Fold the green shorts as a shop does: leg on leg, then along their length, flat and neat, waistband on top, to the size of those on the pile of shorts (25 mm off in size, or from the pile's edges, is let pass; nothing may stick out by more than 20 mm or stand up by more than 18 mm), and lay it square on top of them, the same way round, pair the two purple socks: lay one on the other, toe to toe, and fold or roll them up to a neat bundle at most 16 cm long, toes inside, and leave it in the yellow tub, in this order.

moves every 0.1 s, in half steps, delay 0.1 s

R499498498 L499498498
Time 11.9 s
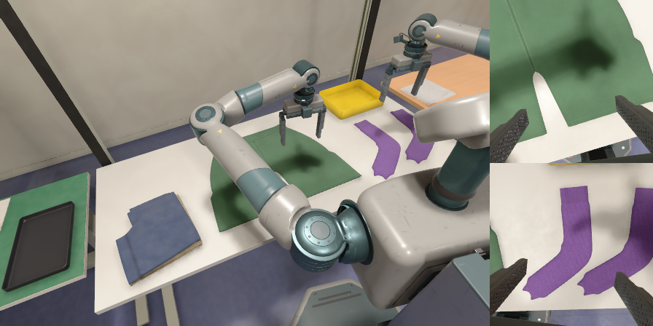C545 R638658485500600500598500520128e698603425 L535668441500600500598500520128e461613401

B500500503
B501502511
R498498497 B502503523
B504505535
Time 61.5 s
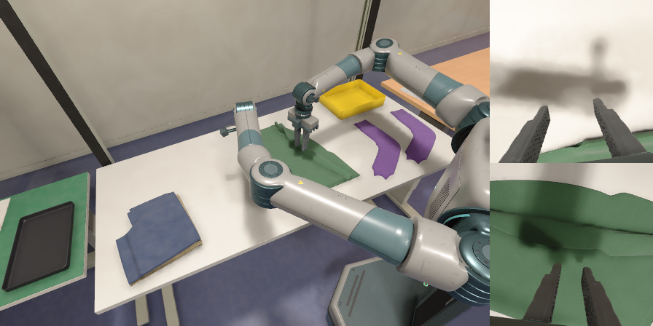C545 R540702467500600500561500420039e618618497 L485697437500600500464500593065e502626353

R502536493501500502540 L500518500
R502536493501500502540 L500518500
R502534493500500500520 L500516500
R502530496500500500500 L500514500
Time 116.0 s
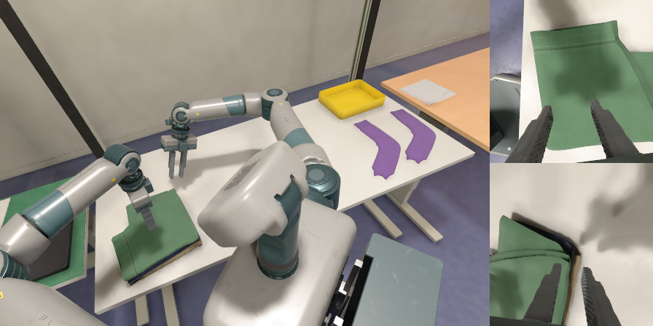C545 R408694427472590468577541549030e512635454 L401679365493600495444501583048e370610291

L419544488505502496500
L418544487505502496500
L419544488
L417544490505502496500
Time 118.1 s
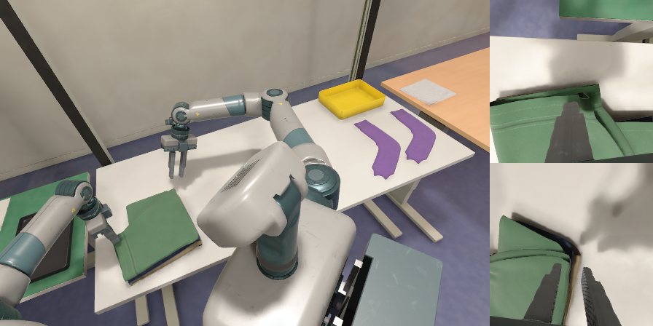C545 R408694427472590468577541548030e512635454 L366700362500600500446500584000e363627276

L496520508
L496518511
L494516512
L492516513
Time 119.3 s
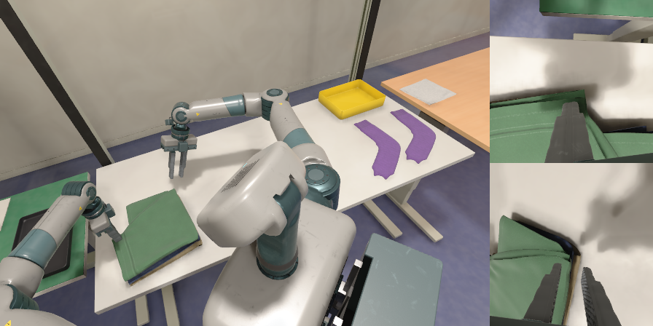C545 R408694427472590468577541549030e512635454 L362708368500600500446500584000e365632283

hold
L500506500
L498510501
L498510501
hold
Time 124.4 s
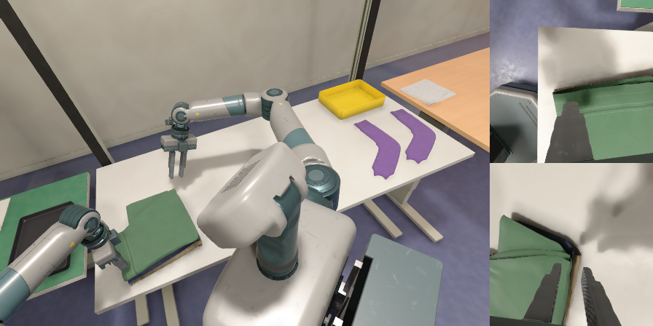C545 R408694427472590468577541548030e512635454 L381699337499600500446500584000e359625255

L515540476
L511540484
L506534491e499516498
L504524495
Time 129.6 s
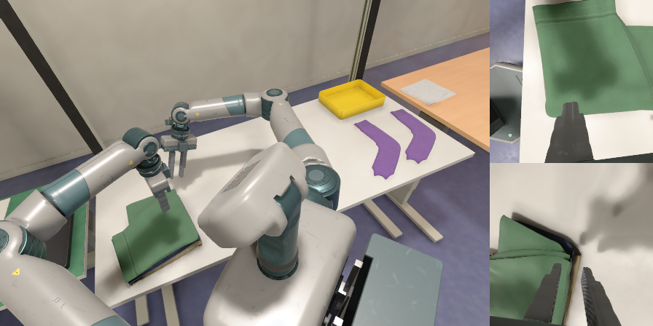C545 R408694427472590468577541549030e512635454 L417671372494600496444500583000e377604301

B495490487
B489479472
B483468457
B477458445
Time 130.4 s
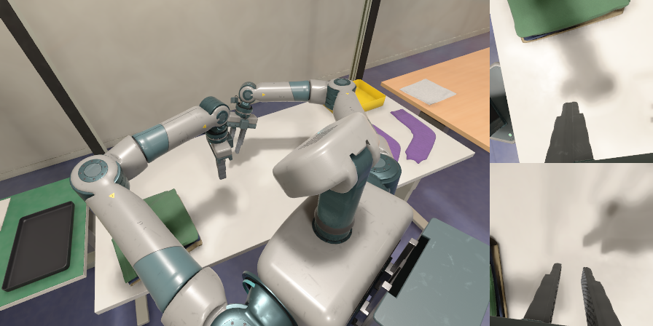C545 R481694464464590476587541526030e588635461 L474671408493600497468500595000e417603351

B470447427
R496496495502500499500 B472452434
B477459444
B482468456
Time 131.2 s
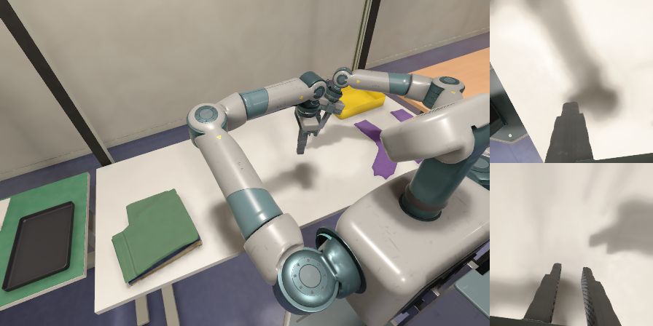C545 R552694479459590486591541503030e655635450 L532671427492600499492500600000e462604385

R500498497 B499483501
B498474500
B497465500
B496457500
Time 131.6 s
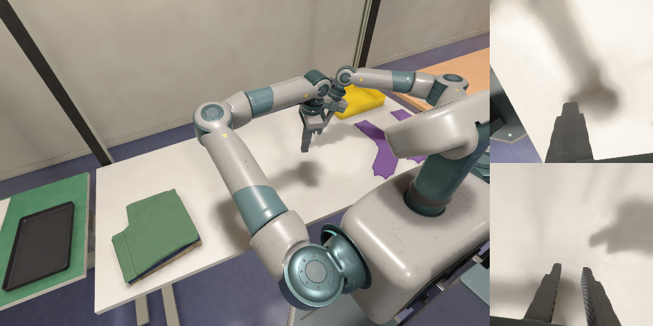C545 R559694482460591486591541504030e661635453 L539671430493600500492500600000e468604388

B496451500
B496446500
B495442500
B495437500
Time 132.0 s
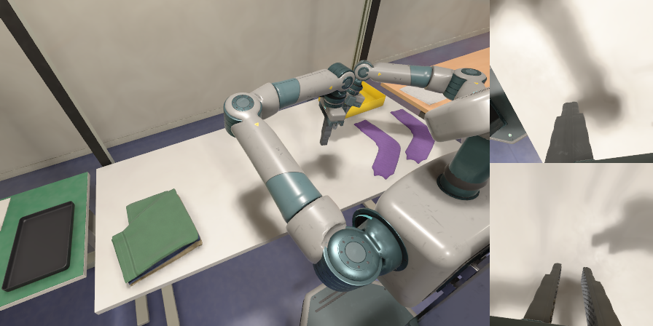C545 R579694490460591486591541504030e679635460 L559671438493600499492500600000e486604396

B494433500
B494431500
B494430500
B494430499
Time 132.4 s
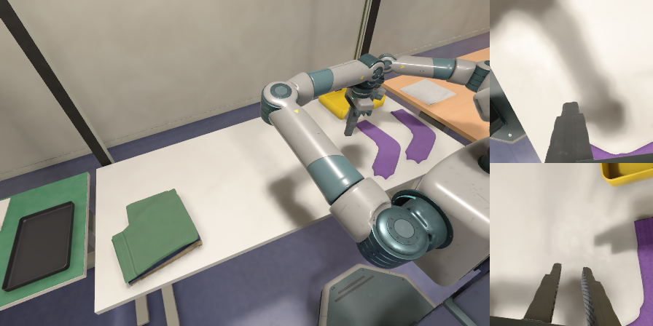C545 R608694503460591486591541504030e711635474 L588671450493600499492500600000e518604409

B494430499
B494432500
B495434500
B495439500
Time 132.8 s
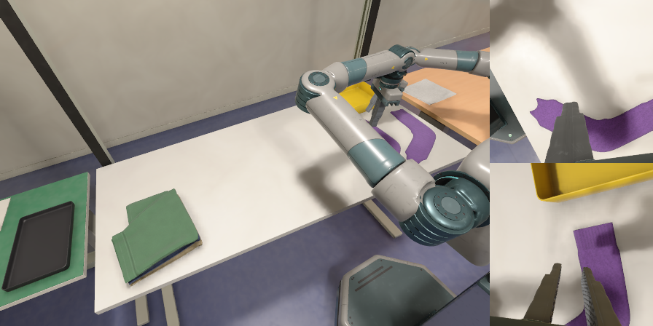C545 R631694512460591486591541503030e731635482 L611671460493600499492500600000e538604418

B495443500
B495449500
B496455499
B497462499
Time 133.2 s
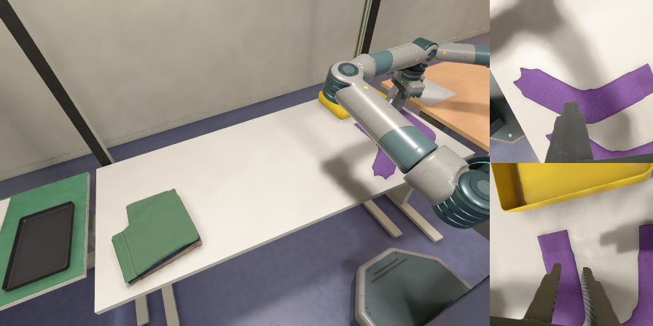C545 R653694521460591486591541503030e754635491 L633671469493600499493500600000e561604427

B498470500
B498478500
B499486500
hold
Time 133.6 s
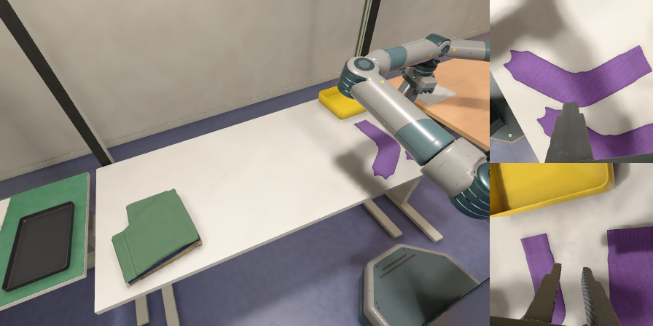C545 R664694526460591486591541503030e766635497 L644671474493600499493500600000e573604432

hold
hold
hold
hold
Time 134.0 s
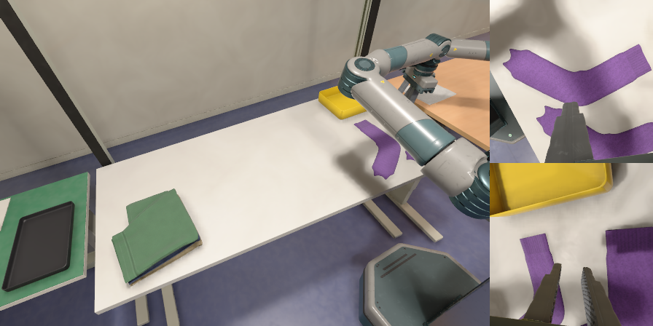C545 R664694526460591486591541503030e767635497 L644671474493600499493500600000e574604433

hold
hold
hold
hold
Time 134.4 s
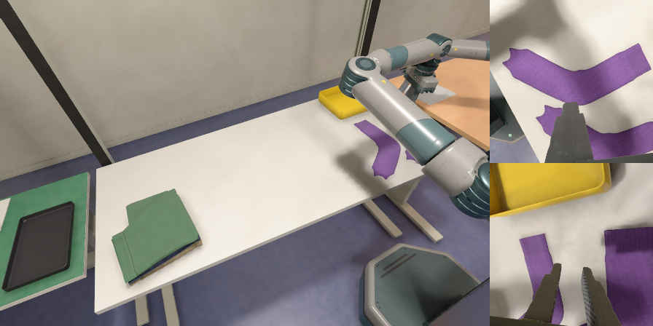C545 R664694526460591486591541503030e768635497 L644671474493600499493500600000e575604433

hold
hold
R500498497502498499512 L504502495500496500540
R503498498502496496500 L510504493500492500540
R506498498504494495500 L518512487502484499539
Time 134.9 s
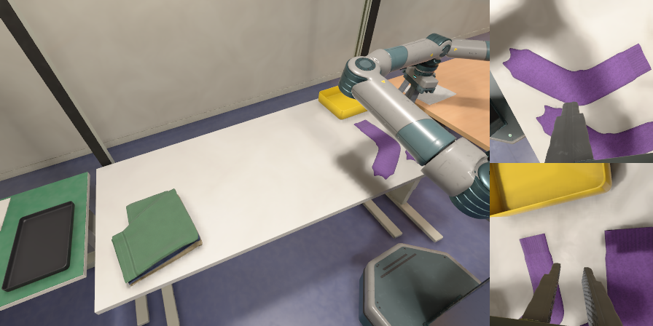C545 R664694526460591486591541504043e768635497 L644671474493600499492500600003e574604433

R510500500506490491500 L526520485500478497500
R514502502509488488500 L533528480502470496500
R515504504509484486500 L539536478502464496500
R518506504511484484500 L542542476502462496500
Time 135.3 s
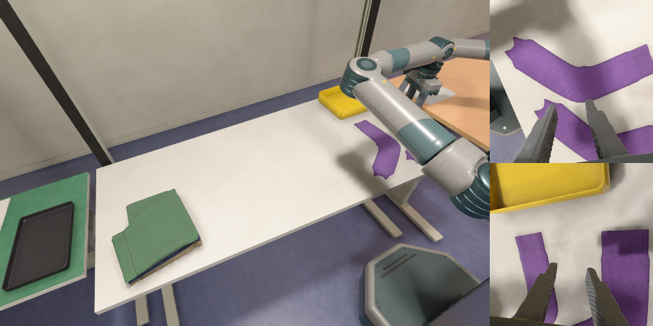C545 R666694527464592487592537509042e766634498 L648674472494600499482500598042e576605434

R521508504511482484500 L543548478502460496500
R522510506511484484500 L542552479502460496500
R522510506511482484500 L540556480502460496500
R523514508511482484500 L537558480502460496500
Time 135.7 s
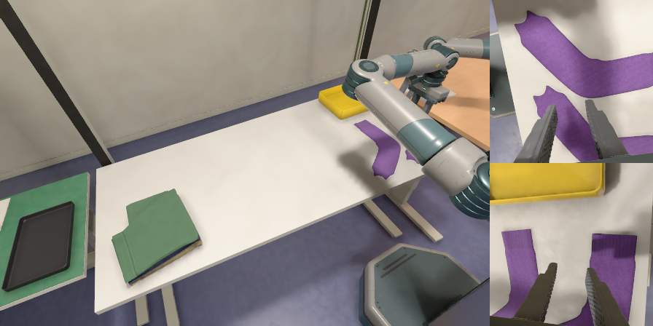C545 R669696528473596489594529519042e764632498 L654681469496600499461499592042e579608437

R525514506511482484500 L536560481502458496500
R526518508511482484500 L536562481502458496500
R526518508511484484500 L536564481504460495500
R529526508510490483500 L535566484502462496500
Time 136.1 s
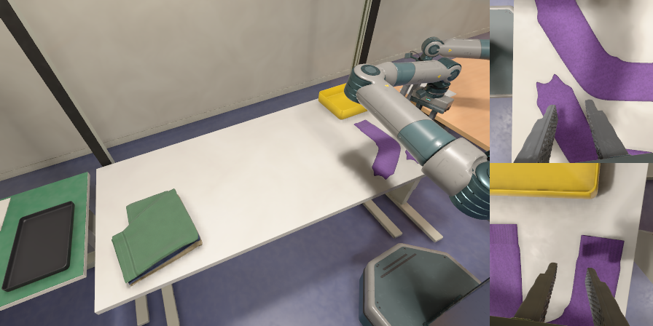C545 R673698529482598492593519530042e763632499 L660691466498600499441500581042e582613439

R533534510508496481500 L532570483502466496500
R534550512510502480500 L529576486500470497500
R533562510509506478500 L525580486502472499500
R525568506507506482500 L517576490502480499500
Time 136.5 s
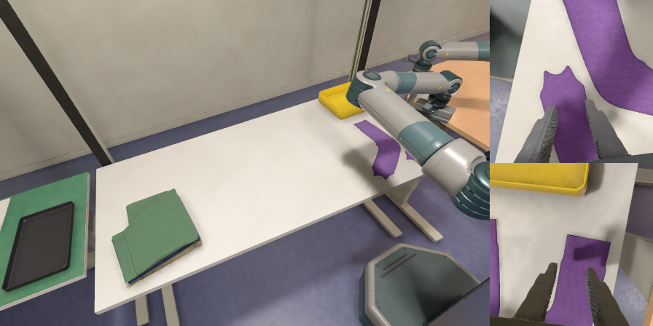C545 R678703531492600497594509534042e761632499 L666702464500600500426500568042e585620441

R514564502 L510568493500486500500
R506552501 L504554495
R502538499 L502538496
L500522497
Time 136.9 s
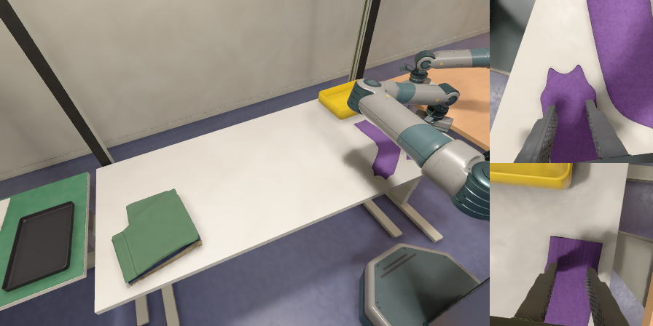C545 R681714532500600499595501532042e759636500 L668714463500600499420500560042e588628443

hold
hold
hold
hold
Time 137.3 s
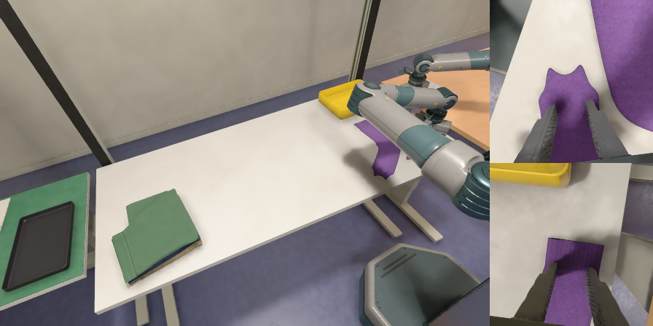C545 R681717532500600500595500532042e759637500 L668717463500600499420500560042e588630443

R500502497 L499500498
R500504497 L499502498
R500506497 L499504498e503500500
R499504498 L499506498
hold
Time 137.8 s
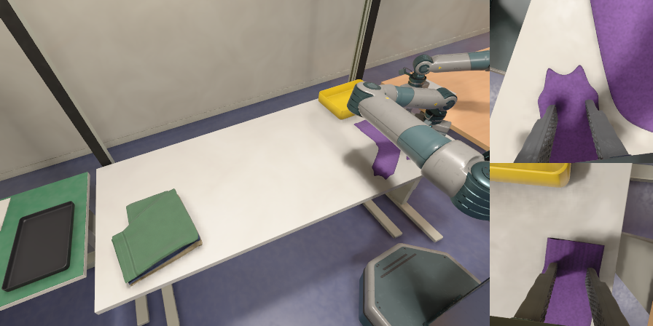C545 R681718532500600500595500532042e759638500 L668718463500600499420500560042e588630443

hold
hold
hold
hold
R500498497
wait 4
R498500497 L500502497
R498502497 L500504497
hold
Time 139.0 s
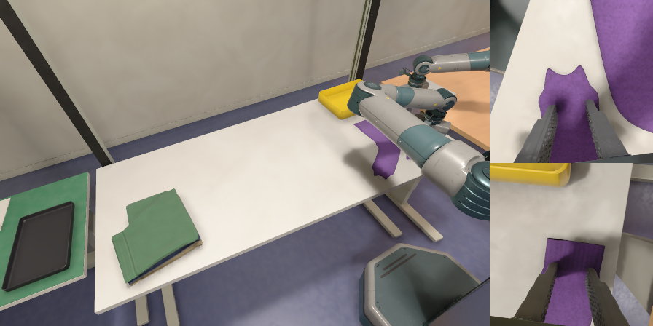C545 R681718532500600500595500532042e759638500 L668718463500600499420500560042e588630443

R500502497
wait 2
R500502497502500499494 L500504497500500500494
hold
R499502498500500500494 L500504497500500500494
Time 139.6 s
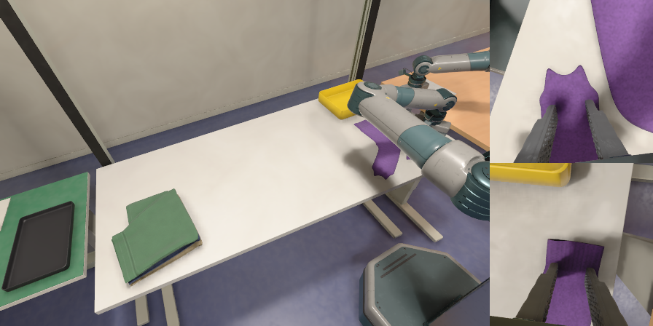C545 R681719532500600500595500532036e759638500 L668718463500600500420500560037e589630443

hold
R499502498500500500494 L498502497500500500494
hold
R500502497500500500494 L498502497500500500494
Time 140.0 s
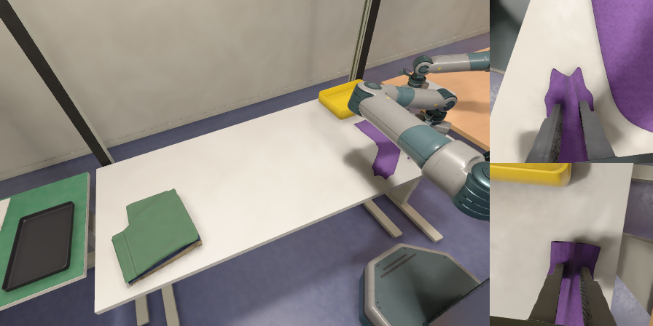C545 R681719532500600500595500532024e759638500 L668718463500600500420500560026e589630443

hold
R500502497500500500494 L499504498500500500494
hold
R500502497500500500496 L499504498500500500495
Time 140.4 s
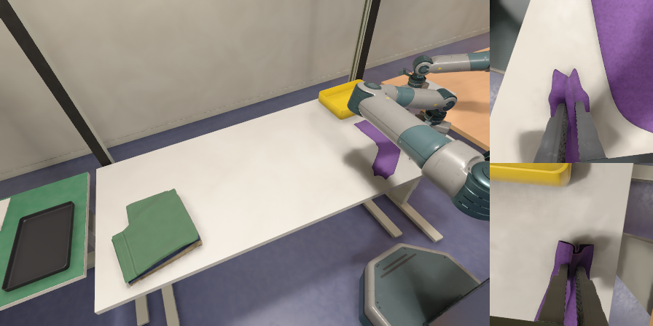C545 R681718532500600500595500532012e759638500 L668718463500600500420500560014e588630443

hold
R500502497500500500497 L499502498500500500497
hold
hold
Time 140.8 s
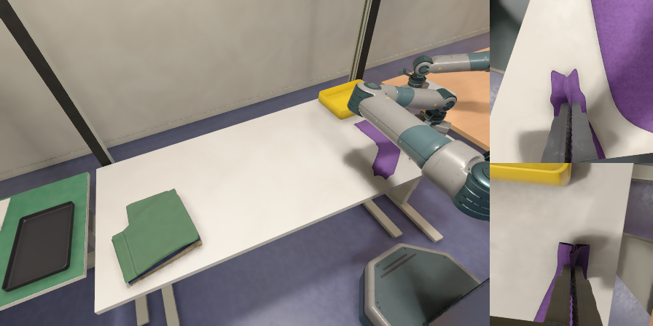C545 R681718532500600500595500532004e759638500 L668718463500600499420500560004e588630443

hold
R499502498500500500497 L499504496501500502497
hold
hold
R500502497500500500504 L499504498500500500504
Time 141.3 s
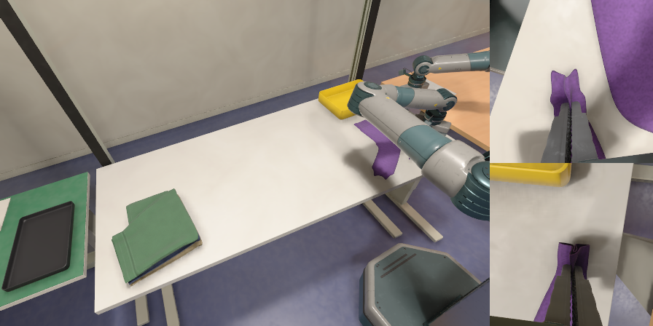C545 R681719532500600500595500532004e759638500 L668718463500600500420500560003e589630443

hold
hold
hold
hold
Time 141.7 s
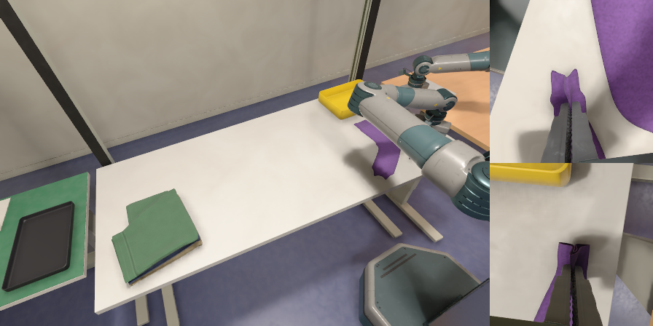C545 R681718532499600500595501532004e759638500 L668718463500600500420500560004e589630443

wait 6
R499496498 L499498496
R499488498 L498490497
R498476497e491482504 L496476495
R494462495e491476504 L495462494
R490448490502498499500e492476503 L493450490
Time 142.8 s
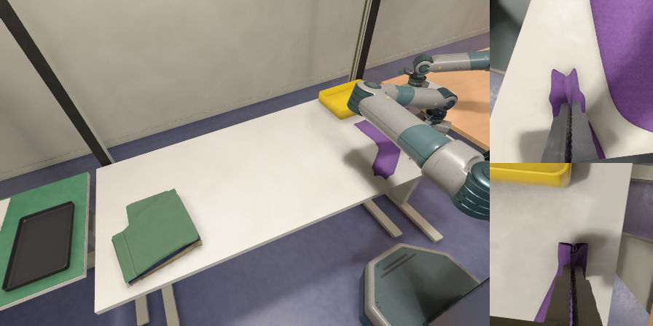C545 R681717532499600500595501532004e759638500 L668717463500600500420500560004e588629443

R486440488e486474505 L490444490500498500500
R480440487 L486442488500496500500
R475442486500498500500 L482444486
R470444483499496498500 L477444482500496500500
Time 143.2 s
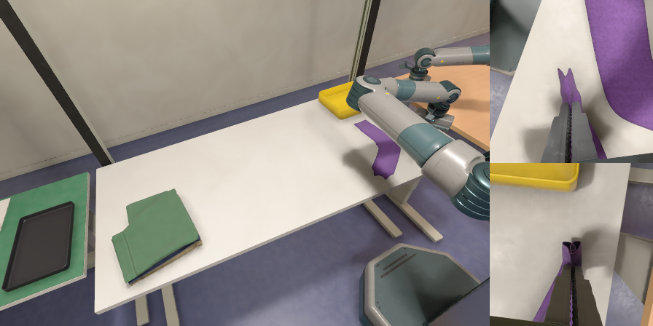C545 R679708531500600501595500533004e758633500 L666708462500600500419500559004e586624442

R462444479 L473446478500494500500
R456446475500496500500 L468448474
R451450472500496500500 L464452472500494500500
R447458470 L461458472500494500500
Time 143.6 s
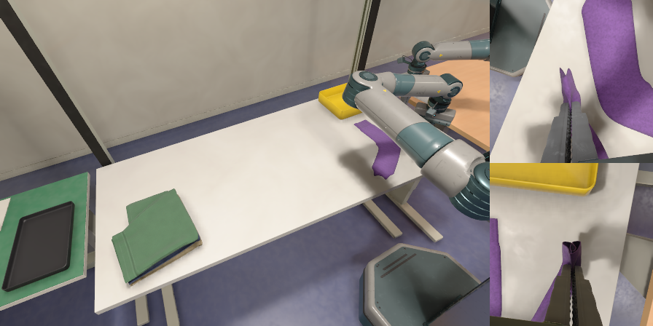C545 R673700528500600500594500534004e754629501 L662700459500600500418500557004e582618439

R444468469500496500500 L462468469498494501500
R444480469500496500500 L460480470498494501500
R444488469500494500500 L460488470498494501500
R444494469 L460494467500494500500e460492477
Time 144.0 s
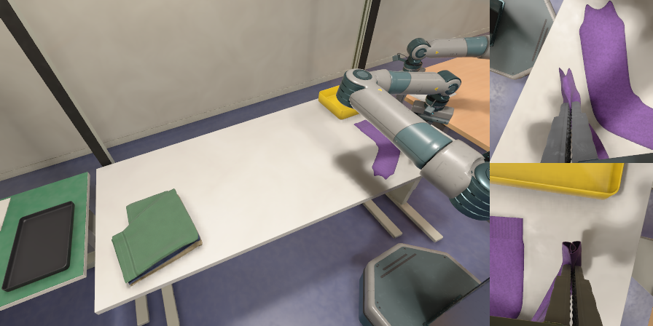C545 R664695524500600500593500536004e747627503 L656695455500600500416500554004e575614436

R443496470500494500500 L459498468500494500500e456494475
R442500469 L458500467500494500500e455496474
R442502469500496500500 L458504467e458500474
R444504469501496502500 L462504469500496500500
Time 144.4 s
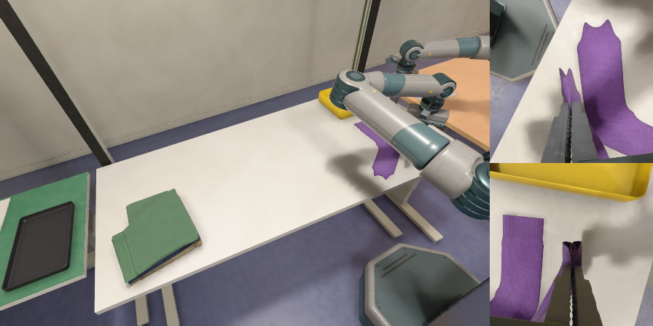C545 R654695519500600500592500539004e737626504 L649695449500600500414500551004e567613431

R452504473 L465504474500496500500
R463502478 L473504478500496500500
R472502483500498500500 L481502484
L489502488498498501500
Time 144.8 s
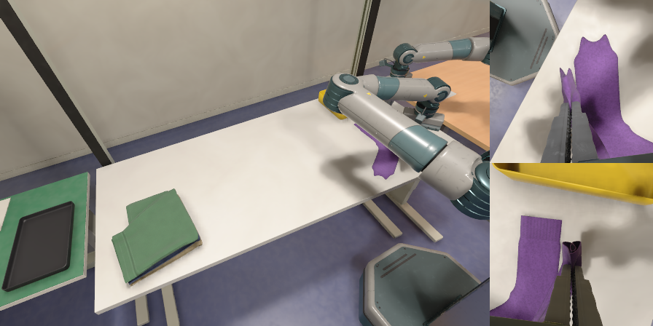C545 R648696516500600500592500540004e733627504 L644696446500600500413500550004e563613428

hold
hold
hold
hold
hold
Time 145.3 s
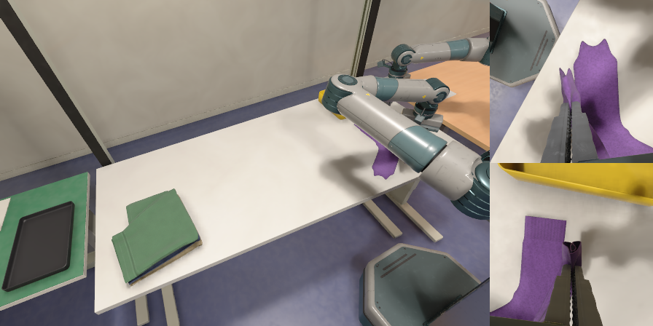C545 R646696515500600500591500541004e731627504 L643696445500600499413500549004e562613428

R496502498 L496502498
R493508498 L493508498502500499500
R486520498 L487520500
R480530497 L482530499
R476536498 L476536498
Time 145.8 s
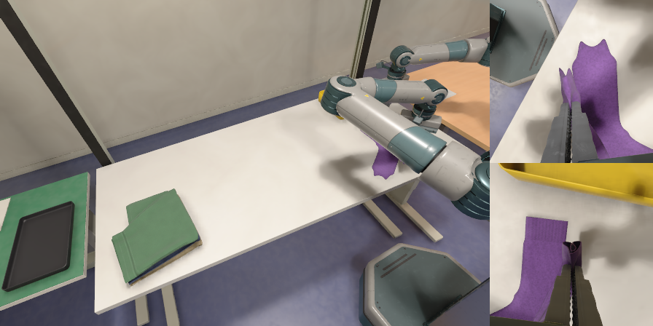C545 R645699515500600500591500541004e729628504 L642699445500600500413500549004e560615427

R473538500 L472540499
R473538500 L472540499
R472538499 L470540500
R470538500 L469538498
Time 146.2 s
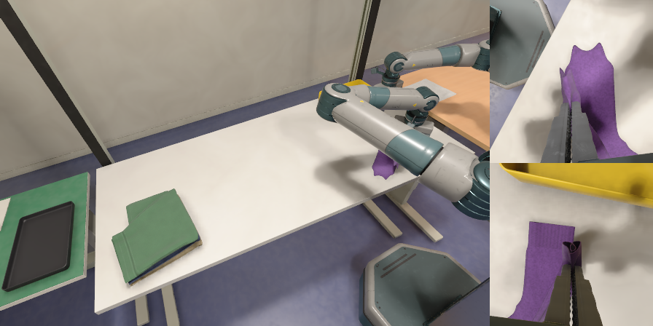C545 R640705515500600500591500541004e724632504 L637705446500600500413500549004e557620425

R467536500 L467536500
R466536498 L466536498
R466536498 L467536500
R467534500 L467536500
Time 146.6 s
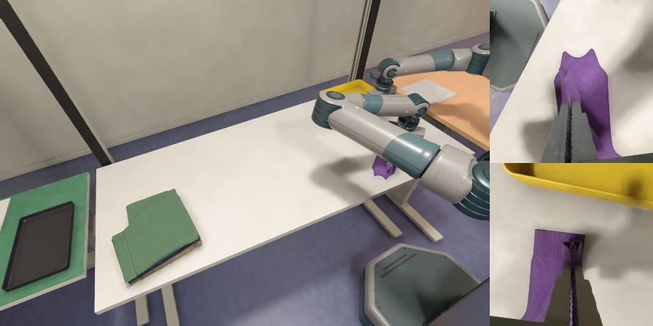C545 R636711515500600500591500541004e720635504 L633711446500600500413500549004e554623423

R468532501 L470534500
R474526499 L474528499
R482520499 L480520500
R489510498 L489510498
